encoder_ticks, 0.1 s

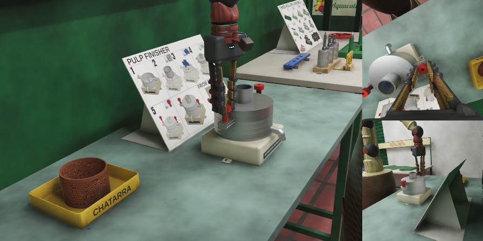R joints 14 1 34 103 -1 41 25, 495 -116 170, 0 -1 -100, 62 78 -1, 27. Torso joints 268. Base. Camera 311 825 510, 29 -88 -37, -96 -29 -5
2205,2060,2436,3221,2040,2518,2336,27,268,0,0,2048

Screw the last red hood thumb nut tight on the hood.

2208,2057,2437,3224,2049,2515,2657,17,268,0,0,2048
